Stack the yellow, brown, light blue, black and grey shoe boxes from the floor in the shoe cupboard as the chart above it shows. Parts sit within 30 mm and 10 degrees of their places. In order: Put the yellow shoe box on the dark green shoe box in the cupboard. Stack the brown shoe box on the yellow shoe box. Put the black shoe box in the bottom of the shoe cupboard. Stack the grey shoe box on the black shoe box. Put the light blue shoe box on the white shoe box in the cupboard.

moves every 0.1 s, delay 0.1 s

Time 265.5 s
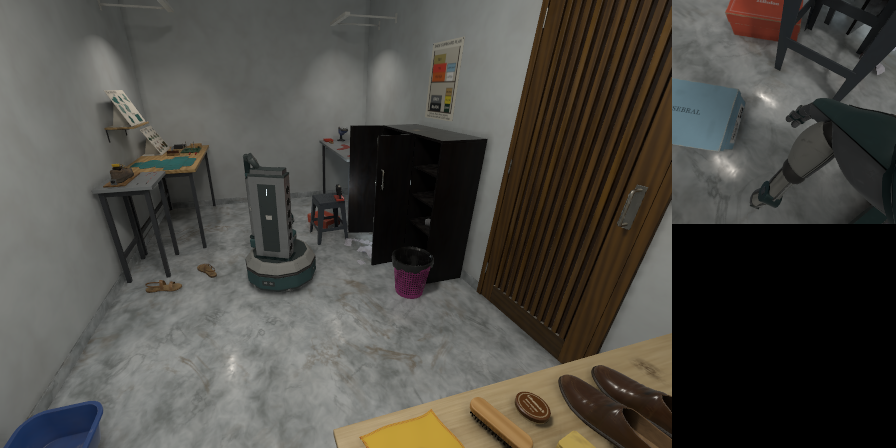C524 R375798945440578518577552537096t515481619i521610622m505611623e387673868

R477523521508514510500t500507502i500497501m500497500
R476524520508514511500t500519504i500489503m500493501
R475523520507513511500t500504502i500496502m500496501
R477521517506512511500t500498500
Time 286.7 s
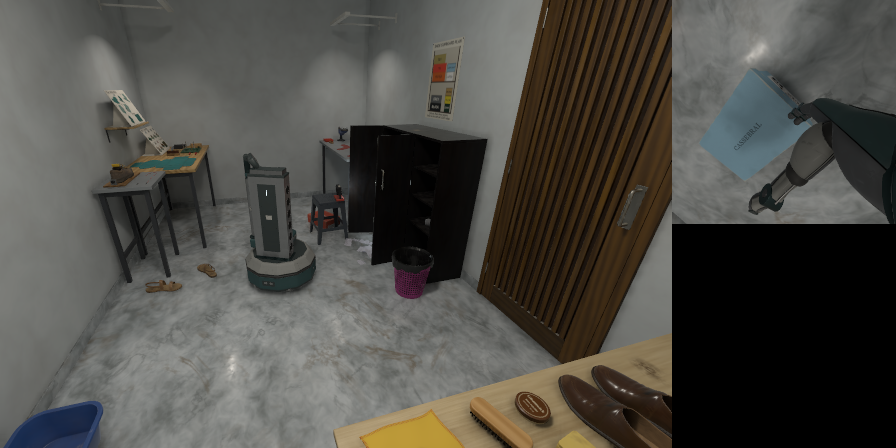C524 R327808988458533585522594475096t515477617i521617618m504617619e362704888

R492481528486500495500
R494484523489500496500
R495489516492500497500
R497493510496500498500
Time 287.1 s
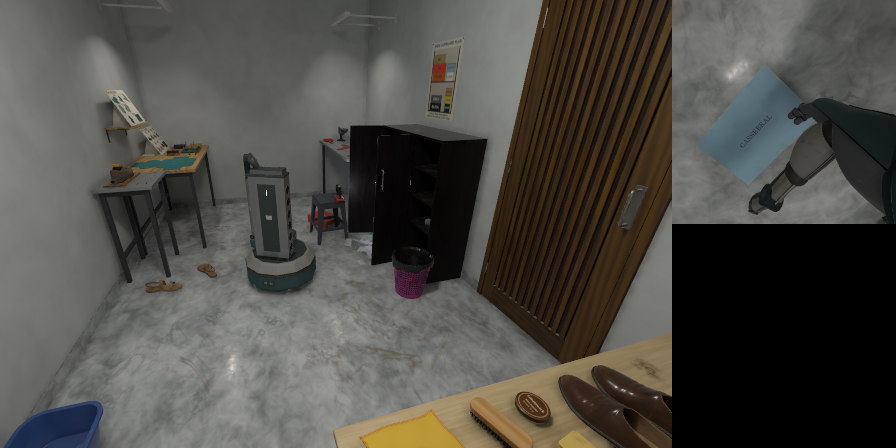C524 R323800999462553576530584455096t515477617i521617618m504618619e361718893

R499497506498500499500
R499498503
hold
hold
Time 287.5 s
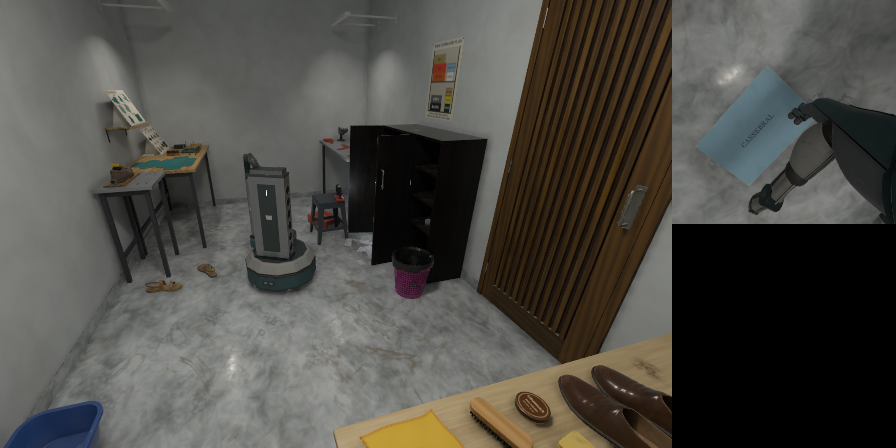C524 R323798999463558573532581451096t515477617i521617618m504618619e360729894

hold
hold
R512489495502496499500t500501501i500498501m500499500
R524479489505493498500m500498501
R533477483505492497500t500503501i500497501
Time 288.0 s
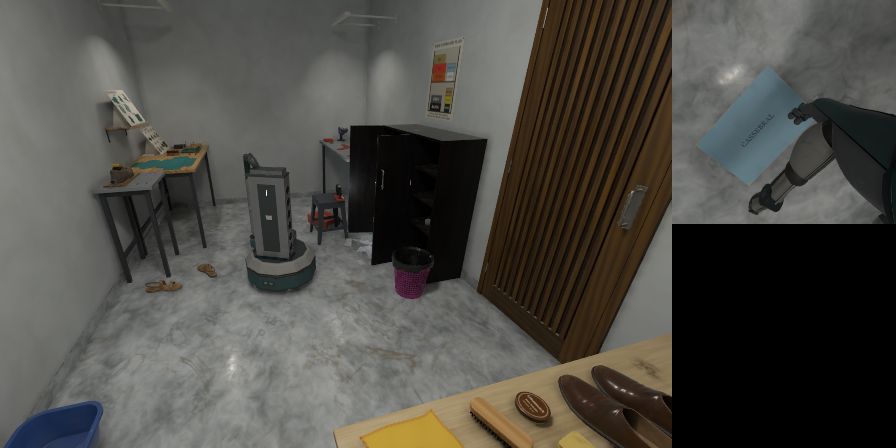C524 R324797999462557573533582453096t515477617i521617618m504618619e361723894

R539489477503494497500t500508503i500494502m500497501
R544493473502495497500t500502501i500499501m500499500
R545495471502496496500t500506503i500496502m500498501
R544496470501496496500t500498499i500501500
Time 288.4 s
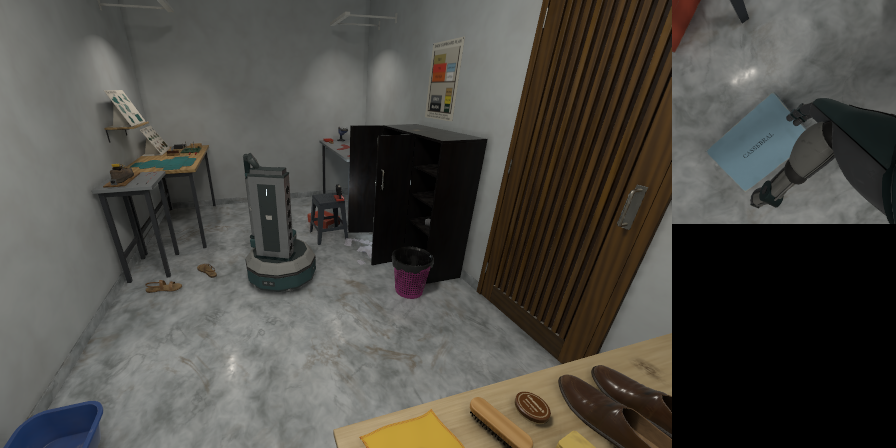C524 R340790992457554573541583463096t515482619i521612620m504615620e369698887

R543496469501496496500t500504501i500497501m500498501
R542496468501496496500t500498499i500502500m500499501
R541496466501496496500m500500501
R540496465501496496500t501500500i500501500
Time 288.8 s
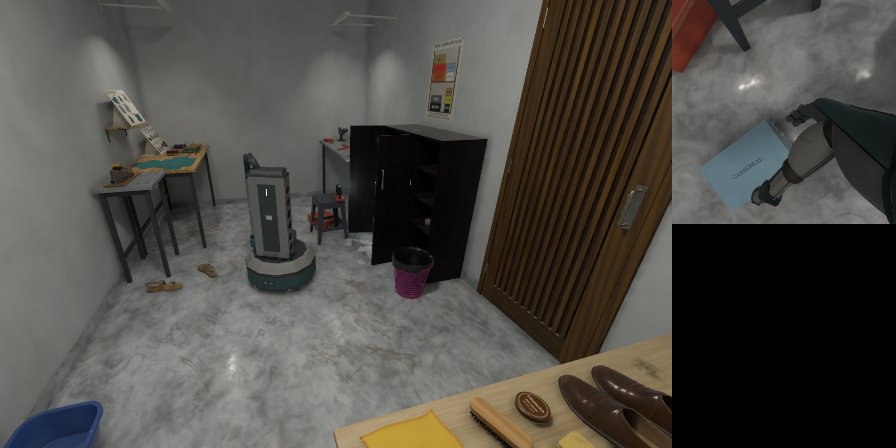C524 R358788979456554572548582468096t515484620i521611621m504613621e378684879

R539495464502496496500t500499500i500498501m500499501
R537495463501496495500t500502500i500496501m500499500
R535495462501496495500t500506502i500494503m500497501
R534495461501496495500t500502501i500498501m500499500
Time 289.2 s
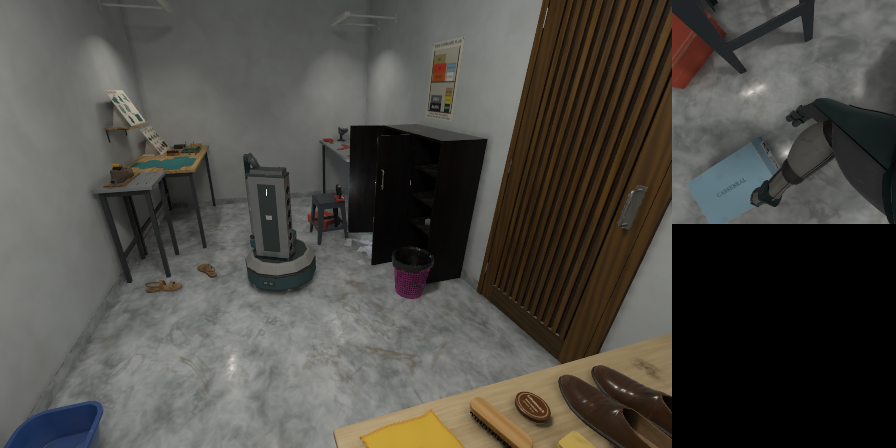C524 R375786963455555570555579473096t515483620i521611621m504613622e385673869

R533495459501496495500t500508503i500494502m500497501
R531495458501496495500t500499500i500499500m500499500
R529495457501496495500t500505501i500495501m500497501
R528495455501497495500t500498499i500502499m500501500
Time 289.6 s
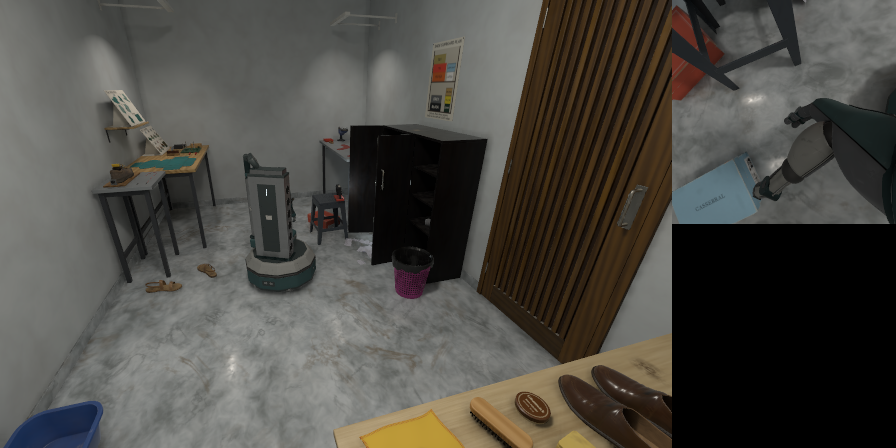C524 R388784945455556569562576479096t515489622i521605624m504610622e390665857

R526495455500497495500t500506502i500497501m500498501
R518496466500497496500t500495499i500505499m500500501
R509498485
hold
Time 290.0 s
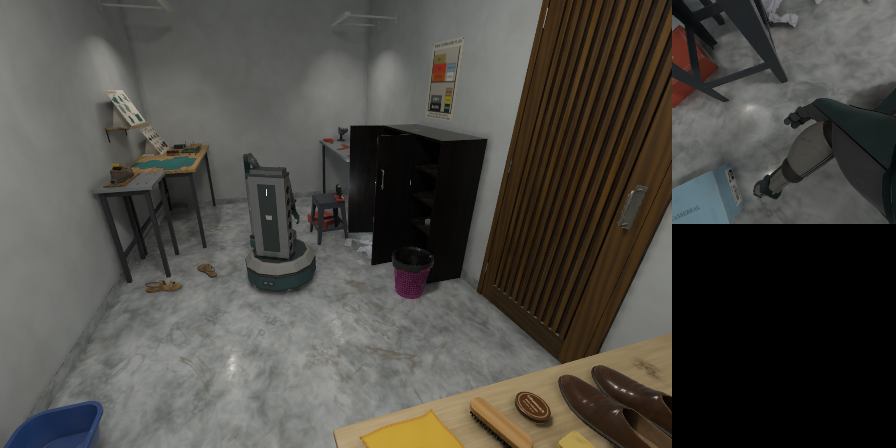C524 R398782927455559568568571483096t515490623i521605624m504609623e393659844

hold
R500500500500500500500
R500500500
hold
B500500504
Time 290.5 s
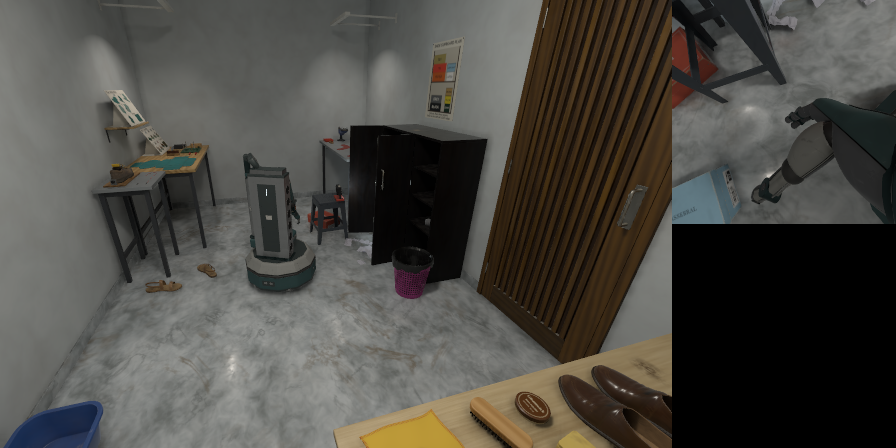C524 R399782927456559567569571483096t515485621i521609623m504609624e393659844

B500500510
B500500518
B500500525
B500500531
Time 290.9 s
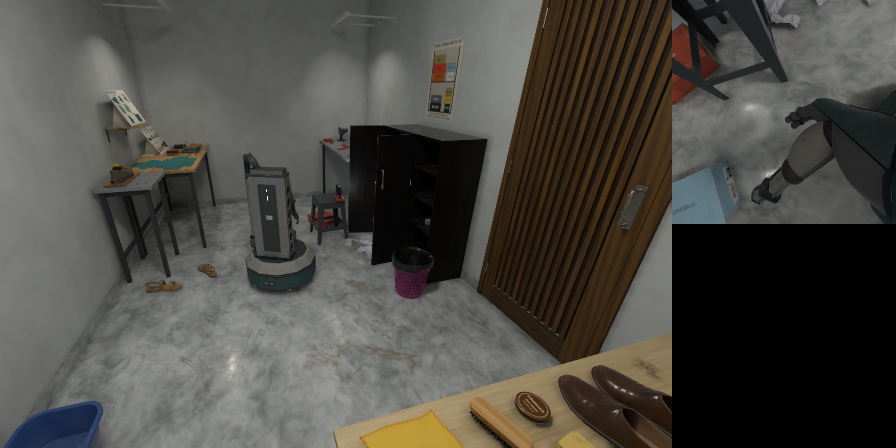C524 R395782927454559566569571485096t515485621i521609623m504609624e392659844

B500500537
R499500500 B500500543
B500500549
B500500555
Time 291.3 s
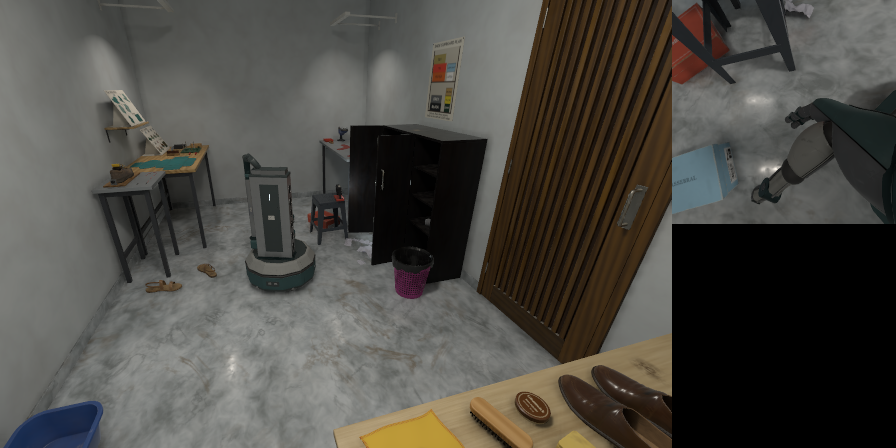C524 R381782927447559561570571493096t515485621i521609623m504609624e387659844

B500500560
B500500565
B500500568
B500500572
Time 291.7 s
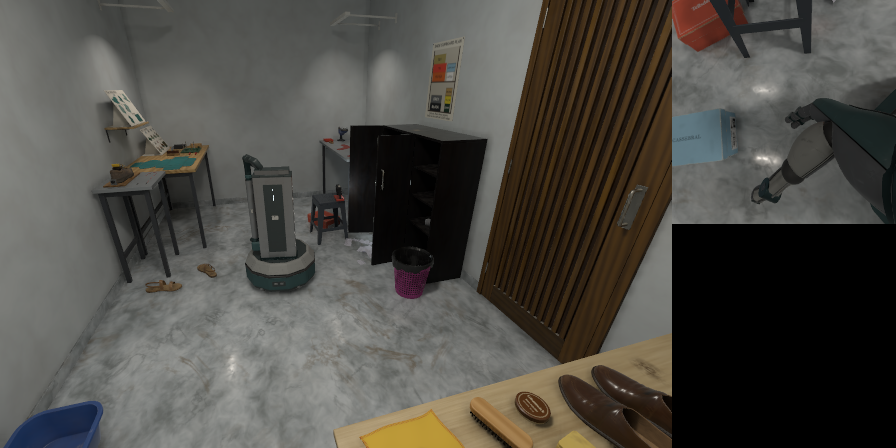C524 R359782924437559550570571505096t515485621i521609623m504609624e380659844

B500500576
B500500579
R499500500 B500500582
B500500583
